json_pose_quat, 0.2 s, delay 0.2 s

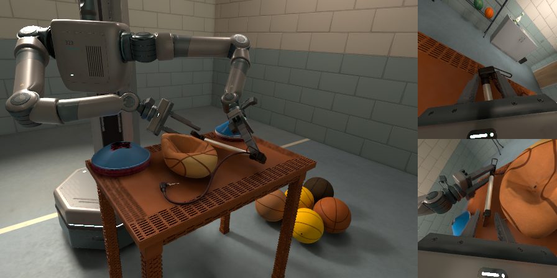R 331 489 690, -8 89 -46, 54 -35 -77, 42. L 435 710 673, 81 34 -47, 58 -47 67, 50. Camera 1219 564 1021, -93 -2 -36, -4 100 4
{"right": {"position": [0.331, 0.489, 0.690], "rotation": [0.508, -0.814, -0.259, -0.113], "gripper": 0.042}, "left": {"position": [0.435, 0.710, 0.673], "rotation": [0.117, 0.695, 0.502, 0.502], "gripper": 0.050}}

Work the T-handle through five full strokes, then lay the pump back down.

{"right": {"position": [0.326, 0.434, 0.731], "rotation": [0.508, -0.814, -0.259, -0.112]}, "left": {"position": [0.448, 0.729, 0.670], "rotation": [0.068, 0.723, 0.485, 0.488], "gripper": 0.040}}
